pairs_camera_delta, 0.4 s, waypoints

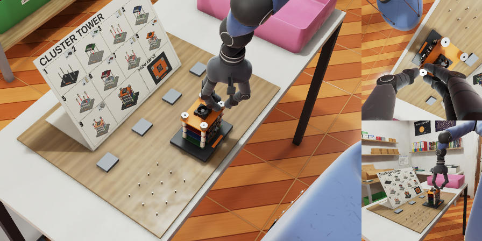R 113 -50 1254, -4 57 82, -100 -8 1, 7, tips 0 -16 177, 15 14 178, -15 14 178. Camera 1088, 0 -62 -78

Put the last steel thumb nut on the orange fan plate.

position x=+1 y=-10 z=-11 rotation rx=-0.1 ry=+0.3 rz=-0.4 grip=+5 thumb thumb_x=+0 thumb_y=-3 thumb_z=-1 index index_x=+0 index_y=+3 index_z=+0 middle middle_x=+0 middle_y=+3 middle_z=+0
